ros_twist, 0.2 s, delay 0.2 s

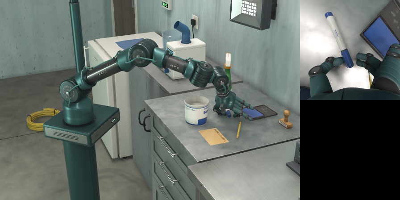R 781 143 6, 16 40 -90, 98 1 18, 32, tips 0 -26 127, 35 101 131, 12 24 131, -12 24 130, -35 102 129. Camera 1173 -1590 900, -38 82 -42, 91 41 -3

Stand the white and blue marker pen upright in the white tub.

twist: {linear: {x: 0.000, y: 0.000, z: 0.000}, angular: {x: 0.00, y: 0.00, z: 0.00}}
gripper: {position: 0.022}
thumb: {thumb_x: 0.000, thumb_y: 0.005, thumb_z: -0.003}
index: {index_x: 0.000, index_y: 0.000, index_z: 0.000}
middle: {middle_x: 0.000, middle_y: -0.014, middle_z: 0.000}
ring: {ring_x: 0.000, ring_y: -0.015, ring_z: 0.000}
little: {little_x: 0.000, little_y: 0.000, little_z: 0.000}
